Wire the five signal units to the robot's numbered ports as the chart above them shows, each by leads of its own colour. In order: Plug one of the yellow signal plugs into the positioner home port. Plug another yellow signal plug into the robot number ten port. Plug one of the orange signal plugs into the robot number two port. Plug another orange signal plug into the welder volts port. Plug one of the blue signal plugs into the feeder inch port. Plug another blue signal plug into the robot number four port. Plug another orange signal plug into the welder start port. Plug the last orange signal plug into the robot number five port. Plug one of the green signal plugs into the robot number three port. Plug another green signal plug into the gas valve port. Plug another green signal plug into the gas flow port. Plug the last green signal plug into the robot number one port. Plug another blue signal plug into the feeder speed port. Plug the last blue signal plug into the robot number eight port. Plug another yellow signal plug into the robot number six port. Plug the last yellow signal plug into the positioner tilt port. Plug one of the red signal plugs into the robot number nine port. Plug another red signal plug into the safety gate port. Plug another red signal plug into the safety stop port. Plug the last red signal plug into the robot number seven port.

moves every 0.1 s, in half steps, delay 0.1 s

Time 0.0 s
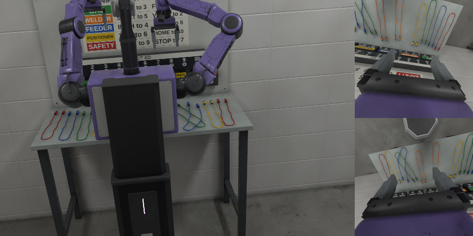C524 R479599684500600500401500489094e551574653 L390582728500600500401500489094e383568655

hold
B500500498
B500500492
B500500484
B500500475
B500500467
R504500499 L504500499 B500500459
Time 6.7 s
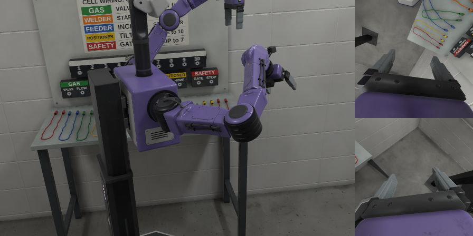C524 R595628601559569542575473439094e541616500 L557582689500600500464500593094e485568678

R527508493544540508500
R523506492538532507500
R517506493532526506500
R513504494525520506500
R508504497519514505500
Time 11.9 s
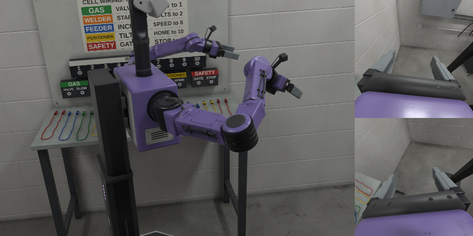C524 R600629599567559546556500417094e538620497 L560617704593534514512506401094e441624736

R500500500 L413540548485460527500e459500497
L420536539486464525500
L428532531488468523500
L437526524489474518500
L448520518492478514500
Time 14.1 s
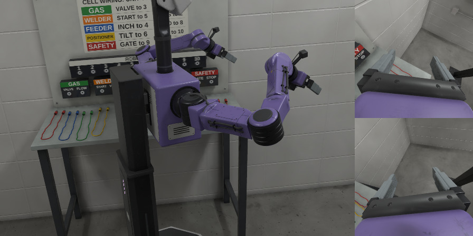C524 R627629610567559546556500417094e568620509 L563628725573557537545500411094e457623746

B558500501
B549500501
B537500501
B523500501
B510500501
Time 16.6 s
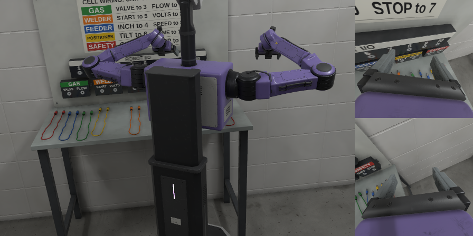C524 R600629733510559580599500488094e635620623 L470628762520557579597500475094e382623689

B500500559
L502498500 B500500550
R502500500 B500500541
B500500532
R504500499 L502500502 B500500523
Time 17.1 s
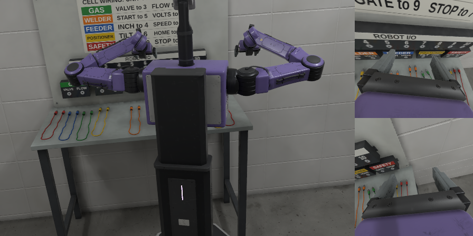C524 R577629750495559581600500506094e633620646 L445627754505557582600500493094e372623669

L502500502 B500500513
R504500497 L504500501
hold
hold
hold
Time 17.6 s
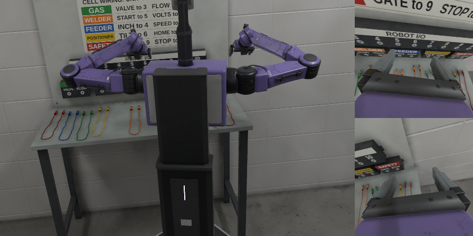C524 R573629752492559580600500510094e632620649 L441627752503557582600500497094e371623666

hold
L482500499498498500496
L459500499498498500485
L423502500494496499500
L392504499492494499488
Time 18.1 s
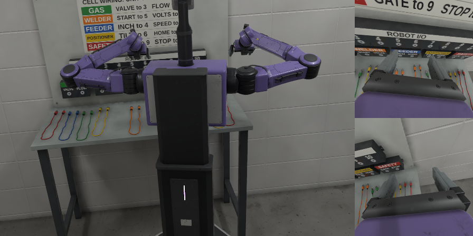C524 R573629752492559580600500509094e632620649 L439627752502558581600500497079e371623665

L368508500490492500500
L358510500490490500492
L366514500490490500500
L380518500492492499495e501494429
L398526500492494499500e502496443
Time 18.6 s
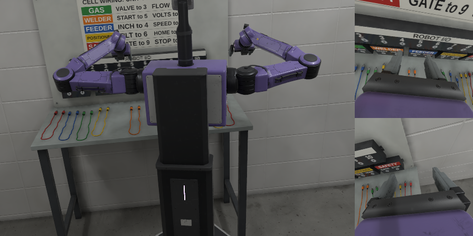C524 R573629752492559581600500510094e632620649 L413629752498563577600500503054e368622644

L413534500494494499495e503496451
L423546500494494499500e505494460
L431558500496494501496
L439572501496496501500
L447582500496496501497
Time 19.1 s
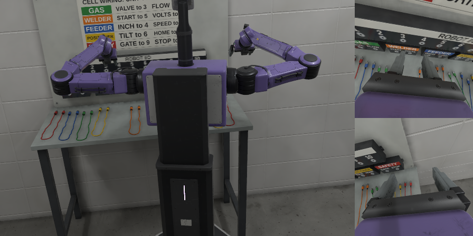C524 R573629752492559580600500509094e632620649 L396638753495567574600500506045e369621635

L449600499
L451614499496496499496
L453628498
L455636498496496499497e501500494
L455640498e499502506
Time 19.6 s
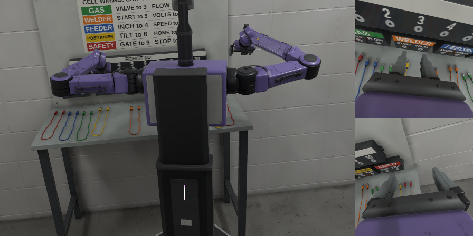C524 R573629752492559581600500509094e632620649 L387656753494568573600500508038e369621631

L455640498496496501496e498502511
L457638500496498501500e495506519
L459634497496498501500e495510527
L465610500
L473584499498498500500
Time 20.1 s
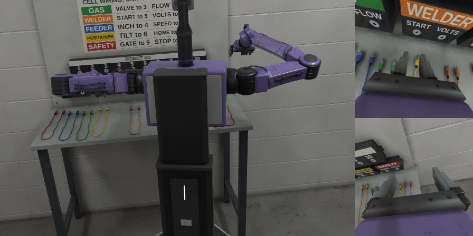C524 R573629752492559581600500509094e632620649 L377686753493570571599500511031e369623635

L486550499
hold
hold
hold
hold
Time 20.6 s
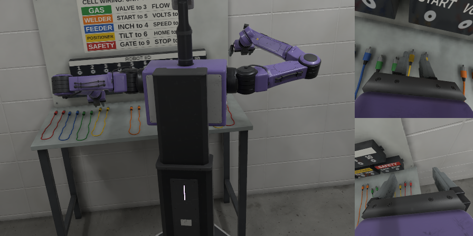C524 R573629752492559581600500509094e632620649 L375694753492571570599500511031e368624637

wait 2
L496506503500502500500
L495514507500504500500
L494528513500506500500
L495538517500506500500
L495538517
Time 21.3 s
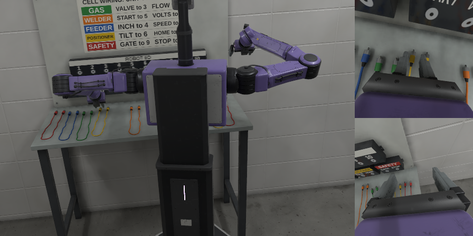C524 R573629752492559581600500509094e632620649 L374698754494571570600500509031e368624639

L497530515
L498518509
hold
hold
L500502500500500500469
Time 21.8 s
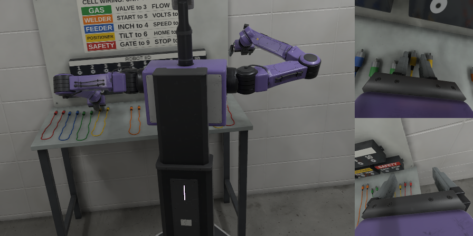C524 R573629752492559581600500509094e632620649 L374702756494571571600500508031e368625643

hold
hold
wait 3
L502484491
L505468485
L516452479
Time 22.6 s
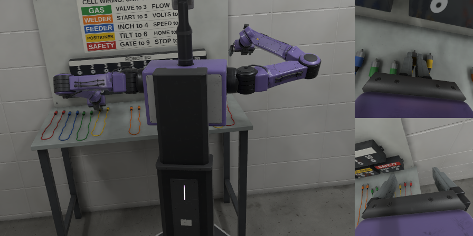C524 R573629752492559581600500509094e632620649 L374702756495571571600500508014e368625643

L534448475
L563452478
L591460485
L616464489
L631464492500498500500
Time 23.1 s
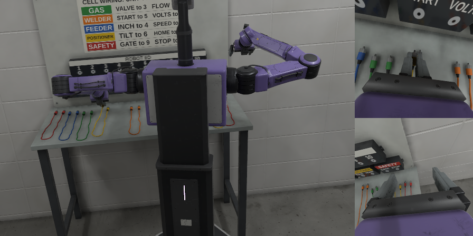C524 R573629752492559581600500509094e632620649 L382693752494571571600500508015e368624636

L641464492
L646462496
L646464500
L645466504
L646468508500498500500
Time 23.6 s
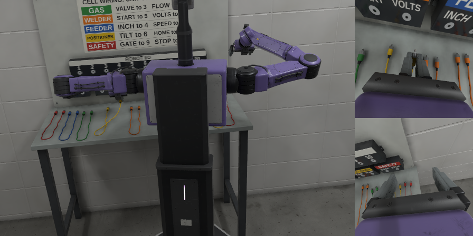C524 R573629752492559581600500509094e632620649 L412685751494571570600500509015e368626647

L646468510
L647470514
L645470516e545508644
L642474521e559512646
L641476525
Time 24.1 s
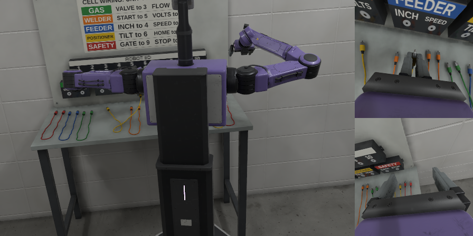C524 R573629752492559581600500509094e632620649 L437679753493571570600500510015e372627669

L638480530
L632484535
L632488541
L631492547
L632496553502498498500
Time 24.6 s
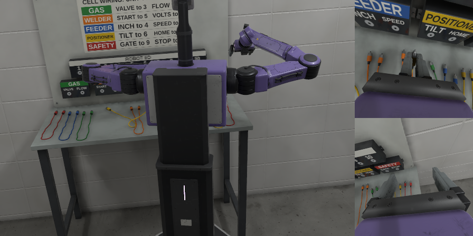C524 R573629752492559580600500509094e632620649 L464676759493571570600500510015e388628696

L628498556
L608504555
L585510554
L552518549
L526522544
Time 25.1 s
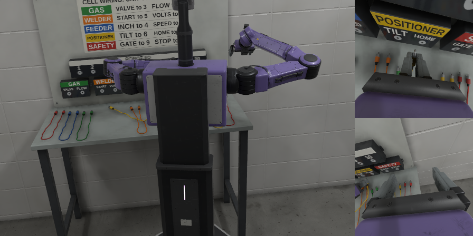C524 R573629752492559580600500509094e632620649 L489676771492571570599500511015e413629712

L510518531
hold
L499504506
hold
hold
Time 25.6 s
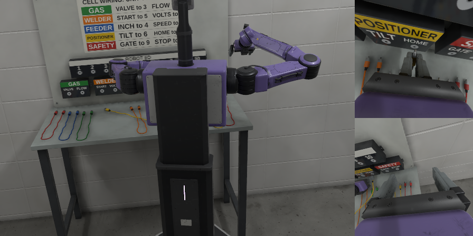C524 R573629752492559581600500509094e632620649 L491679776493571571599499511015e415630713

hold
hold
hold
hold
hold
